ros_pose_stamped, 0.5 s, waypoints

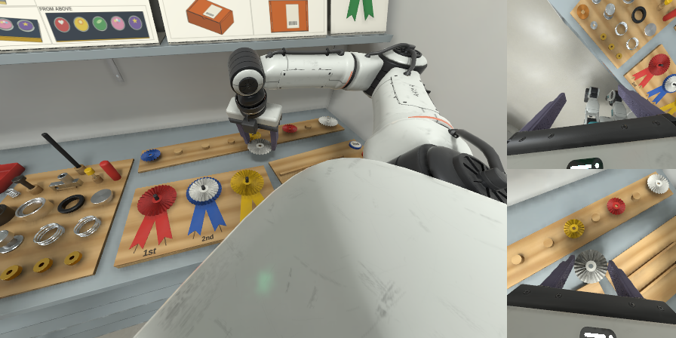R 378 -427 79, 13 -40 -91, -95 -30 0, 81. L 382 198 248, 0 0 -100, 30 -95 0, 128. Base. Head -52 46. Camera 120 -63 414, 43 -55 -72, -78 -62 0
right_pose: {position: {x: 0.3776, y: -0.4266, z: 0.0787}, orientation: {x: 0.788, y: -0.577, z: 0.173, w: 0.125}}
right_gripper: {position: 0.0808}
left_pose: {position: {x: 0.3815, y: 0.1980, z: 0.2476}, orientation: {x: 0.988, y: 0.153, z: -0.002, w: 0.001}}
left_gripper: {position: 0.1280}
base: {forward: 0.0000, left: 0.0000, turn_left: 0.000}
head: {pan: -0.902, tilt: 0.801}

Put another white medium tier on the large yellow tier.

right_pose: {position: {x: 0.3434, y: -0.3250, z: 0.0736}, orientation: {x: 0.789, y: -0.579, z: 0.168, w: 0.121}}
right_gripper: {position: 0.0759}
left_pose: {position: {x: 0.3818, y: 0.1981, z: 0.2473}, orientation: {x: 0.988, y: 0.153, z: -0.002, w: 0.002}}
base: {forward: -0.0001, left: 0.0000, turn_left: 0.000}
head: {pan: -0.901, tilt: 0.800}
